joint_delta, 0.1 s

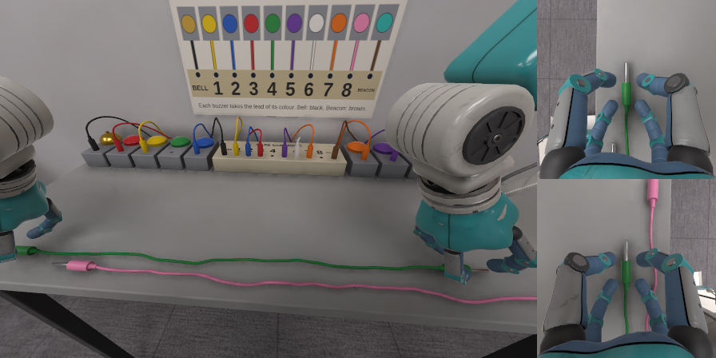R joints 96 36 -123 119 83 -77 -32, 320 -271 41, -3 -56 -83, -68 62 -39, 34, tips 0 -24 123, 23 0 123, 0 24 123, -24 0 123. L joints 80 62 -111 120 63 -86 -55, 350 389 41, 2 56 -83, 74 55 39, 34, tips 0 24 123, 24 0 123, 0 -24 123, -24 0 123. Torso joints 426. Base. Head 0 35. Camera 165 0 276, 82 0 -57, 0 -100 0

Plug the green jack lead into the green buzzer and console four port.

R481488491487477507509500t500500500i500500500m500500500r499500500 L481488498480489514504501t500500500i500500500m500501500r499500499
